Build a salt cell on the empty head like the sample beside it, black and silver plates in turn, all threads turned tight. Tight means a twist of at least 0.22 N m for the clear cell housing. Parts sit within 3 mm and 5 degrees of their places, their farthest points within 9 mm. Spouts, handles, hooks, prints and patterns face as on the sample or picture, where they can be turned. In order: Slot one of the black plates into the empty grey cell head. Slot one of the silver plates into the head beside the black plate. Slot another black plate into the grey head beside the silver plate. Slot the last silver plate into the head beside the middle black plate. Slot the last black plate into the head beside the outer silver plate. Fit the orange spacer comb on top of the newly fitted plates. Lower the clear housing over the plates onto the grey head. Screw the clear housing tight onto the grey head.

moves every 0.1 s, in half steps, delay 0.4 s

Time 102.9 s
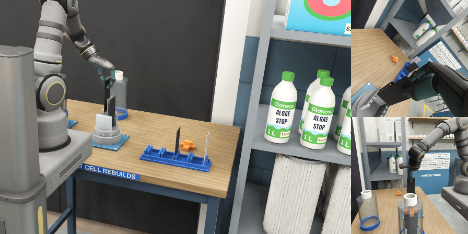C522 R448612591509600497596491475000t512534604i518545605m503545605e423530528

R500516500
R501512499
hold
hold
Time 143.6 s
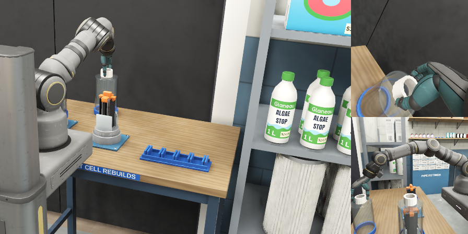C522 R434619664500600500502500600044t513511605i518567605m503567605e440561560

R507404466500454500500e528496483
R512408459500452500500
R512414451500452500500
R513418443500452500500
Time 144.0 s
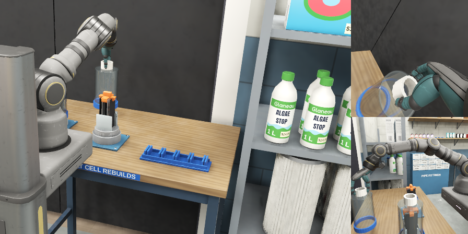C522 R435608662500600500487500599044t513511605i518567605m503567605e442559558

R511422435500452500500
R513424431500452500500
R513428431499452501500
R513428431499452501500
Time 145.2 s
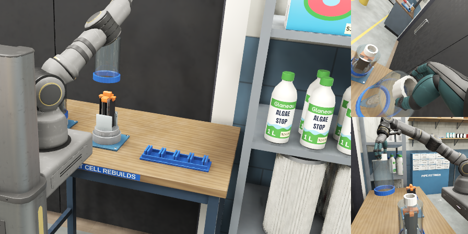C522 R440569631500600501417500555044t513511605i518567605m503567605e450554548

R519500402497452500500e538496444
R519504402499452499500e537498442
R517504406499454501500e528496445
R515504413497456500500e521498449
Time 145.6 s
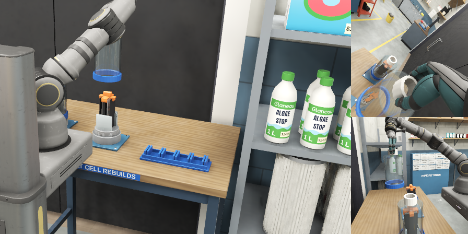C522 R443565615500600501405499530044t513511605i518567605m503567605e454551542

R512502430497466500500
R508502449497476500500
R504500472497486500500
R502500487
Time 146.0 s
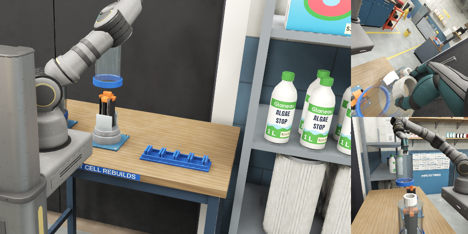C522 R447565599500600501400500502044t513511605i518567605m503567605e461550532

hold
hold
hold
hold
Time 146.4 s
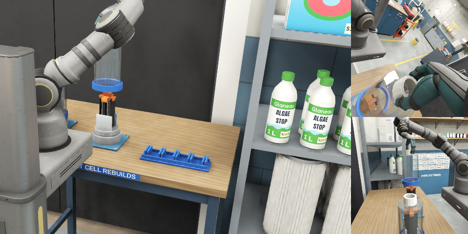C522 R448566591500600500401500488044t513511605i518567605m503567605e463550526

hold
R500498503
hold
hold
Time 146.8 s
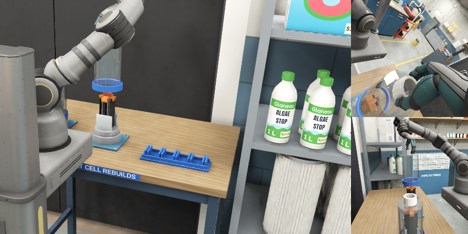C522 R448566590500600500401500487044t513511605i518567605m503567605e463550526

R500498500
hold
hold
R500502497501494499500
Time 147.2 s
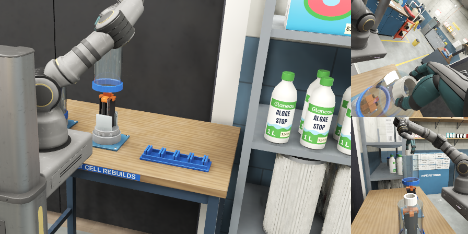C522 R448566591500600500401500487044t513511605i518567605m503567605e463550526

R500510494501486499500
R500522494503474500500
R500532494503464500500
R500542497500456500500e495504515
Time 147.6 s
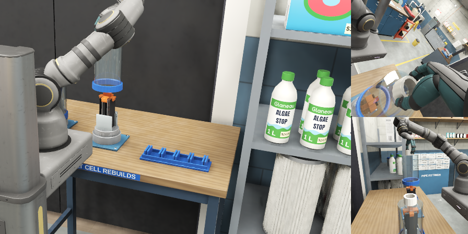C522 R448566591500600500401500487044t513511605i518567605m503567605e463550526

R501546499499452499500e471476516
R500548500499452499500e443450517
R500548500500452500500e416434520
R501546499500454500500e401436528
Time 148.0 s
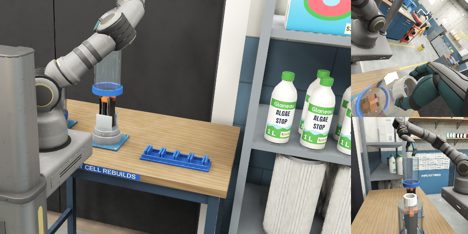C522 R448570590500600501404500472044t513511605i518567605m503567605e464551527

R504544499503454500500e412454531
R506544500503452500500e442478529
R506546500501452499500
R506548500500452500500
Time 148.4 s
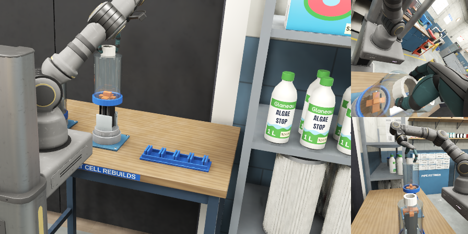C522 R448580590500600500416500446044t513511605i518567605m503567605e456545530

R503548500500452500500
R503548500500452500500
R501548501500452500500
R501546501500454500500
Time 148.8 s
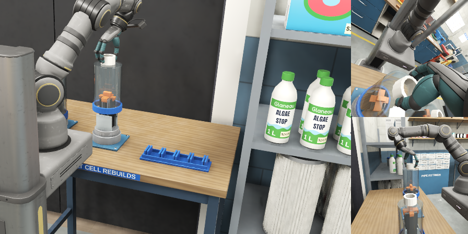C522 R448588590500600501435501424044t513511605i518567605m503567605e445540535

R501544501500456500500
R501536501501466499500
R501530501501478499500
R500524500500488500500
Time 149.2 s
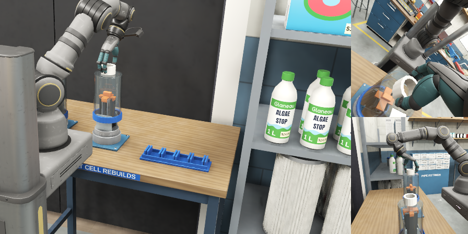C522 R449597590499600501459501409044t513511605i518567605m503567605e445542538

R501524499
R501524499
R501522499
R500514500
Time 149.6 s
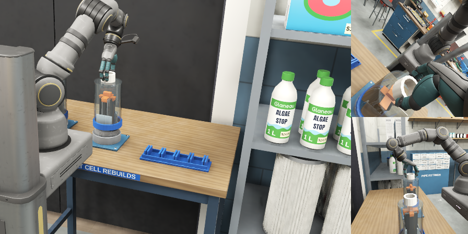C522 R449603590499600501477501403044t513511605i518567605m503567605e446543539

hold
hold
R501502501499514499500
R499502501499532499500
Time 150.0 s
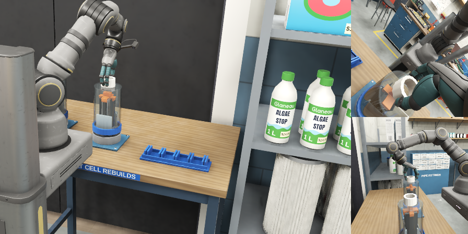C522 R449608590499600501478500402044t512511605i517567605m503568605e446544540

R499502501499568499500
R499502501500600500500
R499502501500622500500
R499502501500630500500
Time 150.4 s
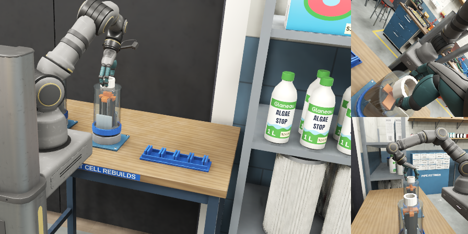C522 R449608590500600500472500404044t512511605i518567605m503568605e447544540

R500502503500632500500
R500502503501632501500
R500502503501632501500
R500502503501632501500
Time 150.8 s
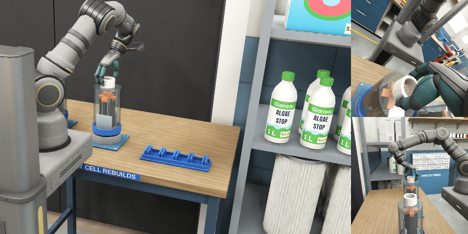C522 R448608590500600500427500431044t512511605i518567605m504568605e448543537

R501502504499634501500
R501502504499634501500
R501502504500632500500
R503502503500630500500
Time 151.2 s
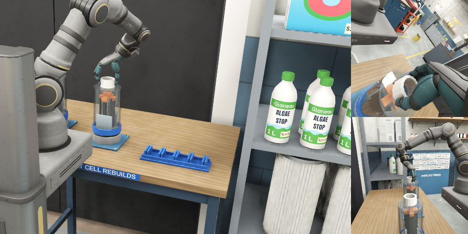C522 R448608590500600501400500501044t513511605i518567605m504568605e445536527

R503502503500630500500
R504502504500630500500
R504502502500630500500e378504470
R504502502501630499500
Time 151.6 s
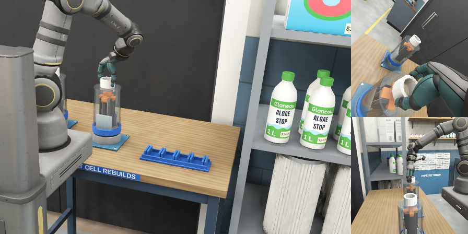C522 R447608590500600500430500572044t513511605i518567605m504567605e430528517

R504500502503630500500e358534508
R503498503501630499500
R504500502500630500500
R504500502500630500500e323646600
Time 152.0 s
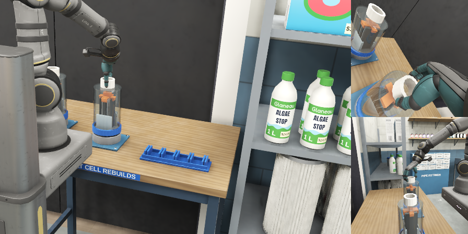C522 R447608590500600500510501600044t513511605i518567605m504568605e404527510

R506502500500630500500
R506502500500632500500
R504502499500632500500
R504502499500632500500e504578594
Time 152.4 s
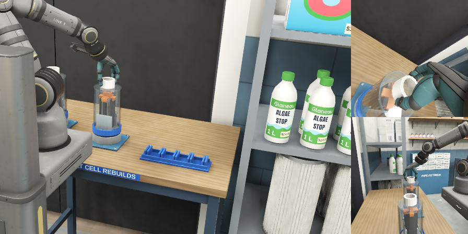C522 R447608591500600500570500572044t513511605i518567605m504568605e383535515

R504502499500630500500e537530585
R504502499500630500500e557506583
R503502497500630500500e571502584
R503502497500630500500e586490579
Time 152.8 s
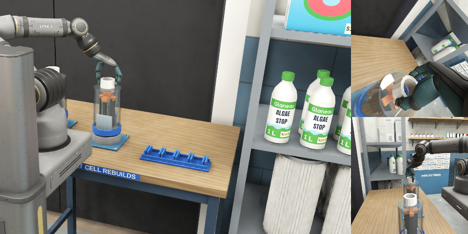C522 R448609591500600500600500503044t513511605i518567605m504568605e364562533

R501502499501630501500e594484571
R501502499501630501500e602474558
R501502499501630501500e604470546
R500500500501626501500e601466530
